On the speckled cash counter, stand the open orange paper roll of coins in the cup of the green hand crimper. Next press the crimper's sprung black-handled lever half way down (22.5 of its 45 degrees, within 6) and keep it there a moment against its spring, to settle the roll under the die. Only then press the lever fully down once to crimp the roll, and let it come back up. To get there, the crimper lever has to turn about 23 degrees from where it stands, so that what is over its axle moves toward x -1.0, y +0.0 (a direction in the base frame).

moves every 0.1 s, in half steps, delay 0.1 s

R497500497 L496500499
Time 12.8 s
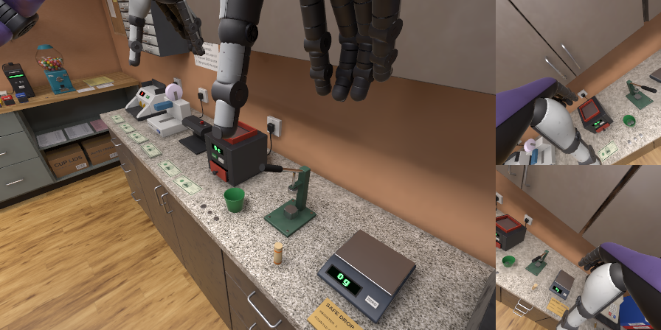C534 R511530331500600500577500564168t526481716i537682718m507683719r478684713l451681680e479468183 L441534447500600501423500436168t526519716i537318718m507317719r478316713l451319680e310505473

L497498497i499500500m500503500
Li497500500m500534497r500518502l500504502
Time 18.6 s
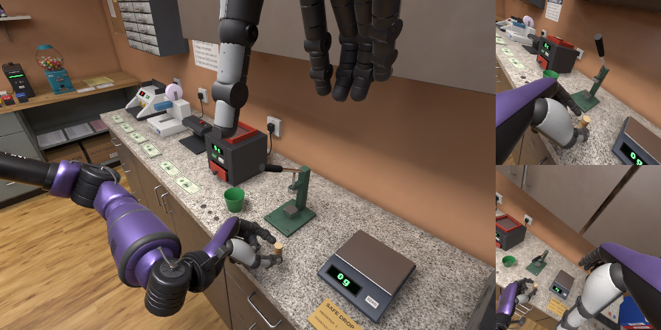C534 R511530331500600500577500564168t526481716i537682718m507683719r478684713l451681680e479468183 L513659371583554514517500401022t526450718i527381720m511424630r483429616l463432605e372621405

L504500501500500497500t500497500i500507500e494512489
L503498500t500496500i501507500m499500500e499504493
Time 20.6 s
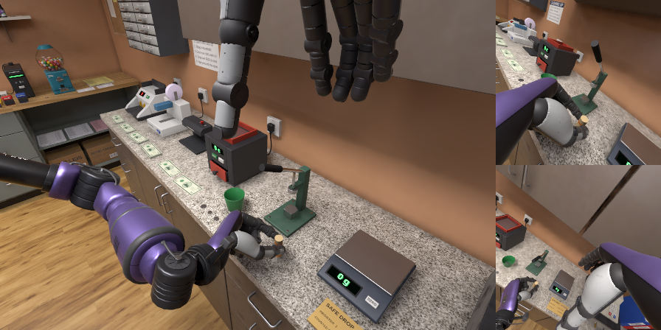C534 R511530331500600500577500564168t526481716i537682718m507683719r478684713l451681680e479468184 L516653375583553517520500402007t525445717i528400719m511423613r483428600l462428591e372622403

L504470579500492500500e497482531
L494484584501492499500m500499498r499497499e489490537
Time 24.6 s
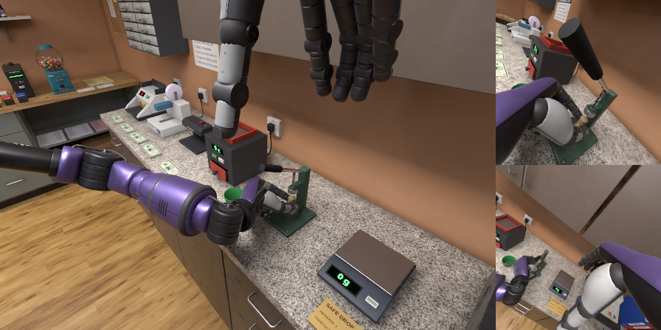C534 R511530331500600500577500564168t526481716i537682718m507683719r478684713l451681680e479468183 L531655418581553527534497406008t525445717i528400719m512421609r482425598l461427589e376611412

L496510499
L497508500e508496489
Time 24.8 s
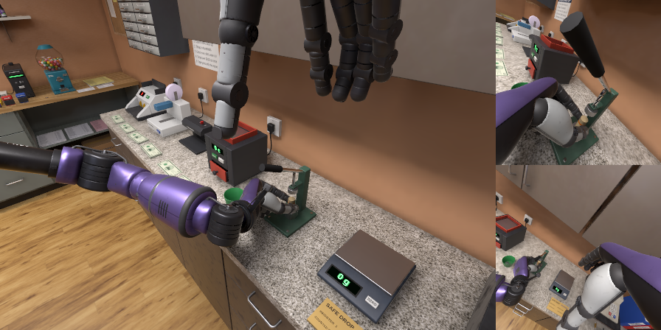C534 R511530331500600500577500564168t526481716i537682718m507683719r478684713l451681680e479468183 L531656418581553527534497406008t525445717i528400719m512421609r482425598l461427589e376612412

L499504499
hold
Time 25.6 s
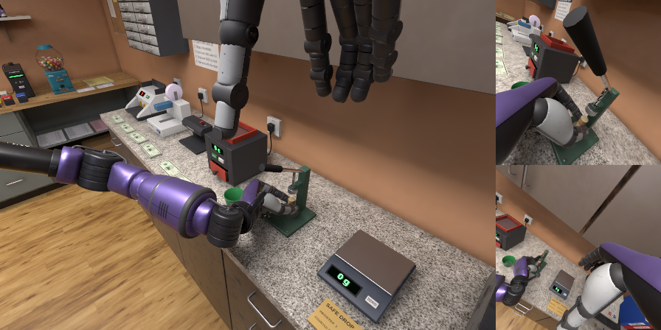C534 R511530331500600500577500564168t526481716i537682718m507683719r478684713l451681680e479468184 L531656418581552527534497406008t526445717i528400719m512421609r482425598l461427589e376611412

L497496497499500501500i502513496r500499499
Lt501493498i501506498
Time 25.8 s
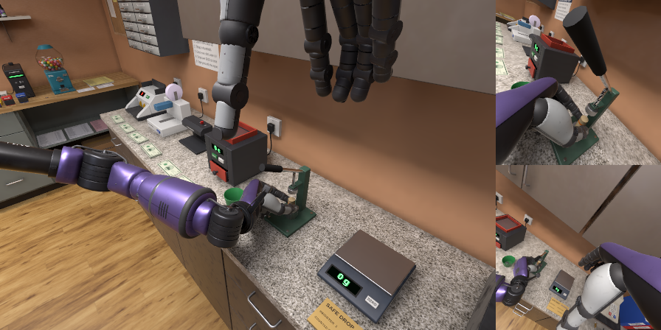C534 R511530331500600500577500564168t526481716i537682718m507683719r478684713l451681680e479468183 L531657418581552527534497406008t526445717i528400719m512421609r482425598l461427589e376611412

L497494497t500501500i500500499r500501500l500500501
Lt500502500i500499500r500501500l500500501
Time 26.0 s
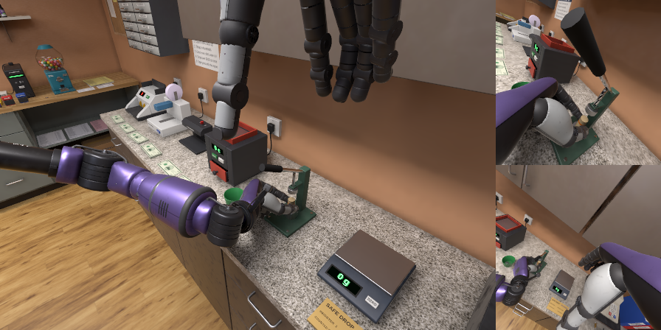C534 R511530331500600500577500564168t526481716i537682718m507683719r478684713l451681680e479468183 L531656418580553527534496406009t525445717i528399719m512421609r482425598l462427589e376611412

L494492497t500503500i499498500l501500500
L490492496t500503500i499497500l501500500
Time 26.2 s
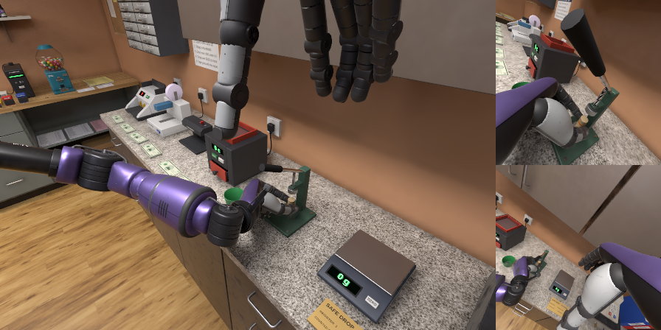C534 R511530331500600500577500564168t526481716i537682718m507683719r478684713l451681680e479468183 L531656417580553527534496406011t525447717i528398719m512421609r482426599l461427589e376611412

L482494493t501508500i499488500m500502505r500501503l501502503
L469494489t501515500i499479500m500501508r500502507l502504505
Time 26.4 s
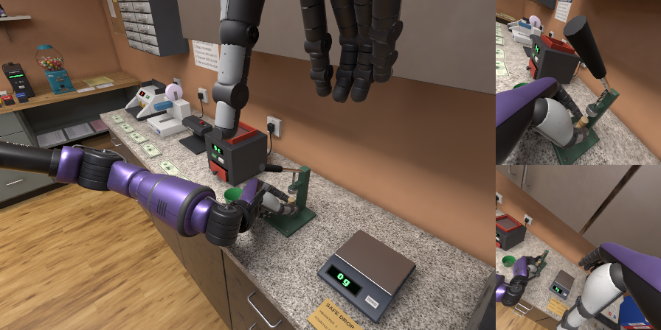C534 R511530331500600500577500564168t526481716i537682718m507683719r478684713l451681680e479468183 L530655417580553527534496406014t525449717i528396719m512421610r482426599l461427589e375611413

L457490481t501512500i499482500m499502513r500502505l501503509
L444480460501500499500t500505500i499490500m499501510r500502510l501501505e486510511
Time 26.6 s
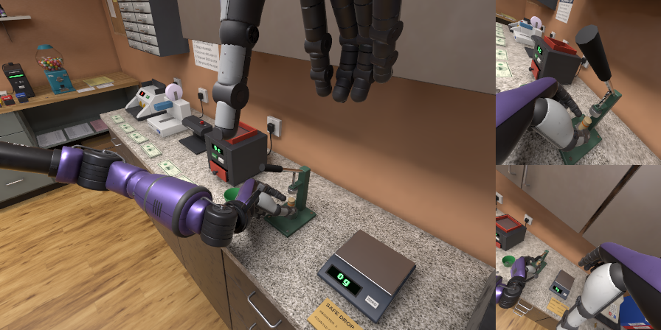C534 R511530331500600500577500564168t526481716i537682718m507683719r478684713l451681680e479468183 L527655416580553527534496406026t526456717i527385719m512423614r483427602l462430592e374613414

L436468440m500498507l501500503e489510506
L434458427503500497500m500500504r500501508l501500503e496510496
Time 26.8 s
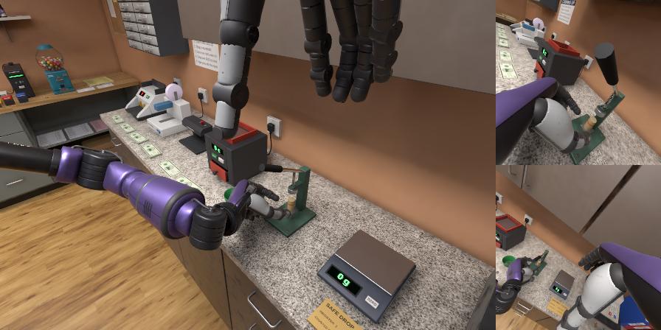C534 R511530331500600500577500564168t526481716i537682718m507683719r478684713l451681680e479468183 L520653411581552526533496406036t526461717i526375719m511424623r483429609l462431598e371614417

L437454427m500500504e501506490
L446448430503498500500r500500503l501500503e510500484
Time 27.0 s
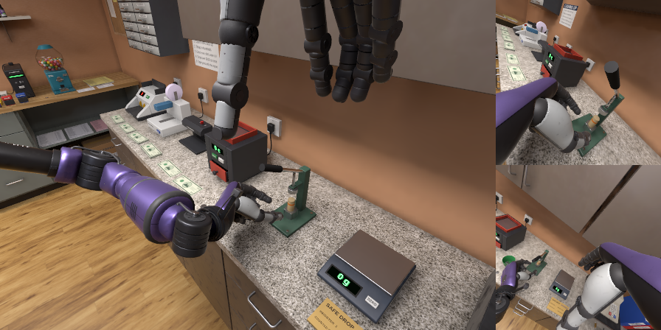C534 R511530331500600500577500564168t526481716i537682718m507683719r478684713l451681680e479468184 L513648403582551526533496406036t526461717i526375719m511423626r483430613l462431600e369616418

L453440431503498500500m500500503l501500503e517494480
L463430432l500500503e524488479
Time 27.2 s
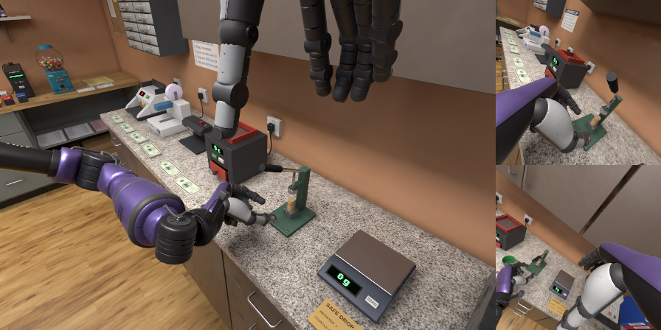C534 R511530331500600500577500564168t526481716i537682718m507683719r478684713l451681680e479468184 L507642397582551527533497406036t526461717i526375719m511424628r483430615l463431601e369616418

L470424437501498499500m500500502e527482476
L481432451501498499500e521496470
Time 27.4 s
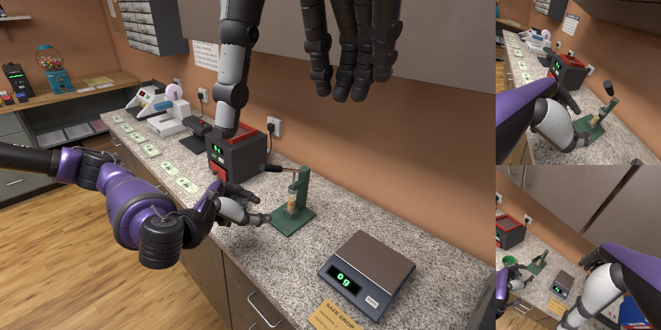C534 R511530331500600500577500564168t526481716i537682718m507683719r478684713l451681680e479468184 L503637391582551527533497406036t526461717i526375719m511424629r483430615l463431603e371615416

L491444463l501500501e501540448
L494456475501498499500e487568431
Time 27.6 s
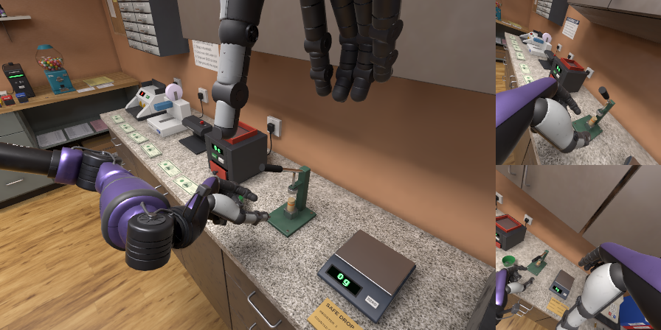C534 R511530331500600500577500564168t526481716i537682718m507683719r478684713l451681680e479468184 L501629386582550527533497406036t526461717i526375719m511424629r483430615l462431604e373614414

L494456475504498496500e485566427
L495438468e494554418
